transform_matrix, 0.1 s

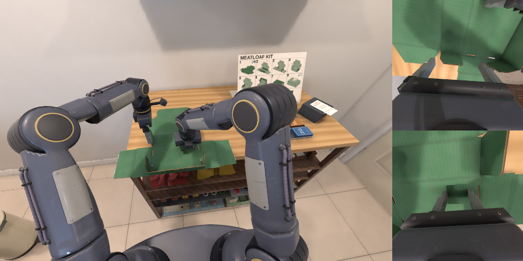R 502 -36 16, 18 0 -98, 0 -100 0, 50. L 563 134 89, -8 -1 -100, -99 -8 8, 108. Base. Head -8 47. Camera 50 -11 624, 67 -10 -73, -14 -99 0
right matrix: 0.983 0.001 0.181 0.502 0.001 -1.000 0.000 -0.036 0.181 0.000 -0.983 0.016; gripper: 0.050
left matrix: 0.081 -0.994 -0.078 0.563 -0.997 -0.081 -0.006 0.134 -0.001 0.078 -0.997 0.089; gripper: 0.108
base: 0.000 0.000 0.000
head: -0.140 0.821

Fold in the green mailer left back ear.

right matrix: 0.984 0.002 0.177 0.502 0.002 -1.000 -0.001 -0.037 0.177 0.001 -0.984 0.005
left matrix: 0.003 -0.996 -0.086 0.563 -1.000 -0.003 -0.005 0.139 0.004 0.086 -0.996 0.063
base: 0.000 0.000 -0.001
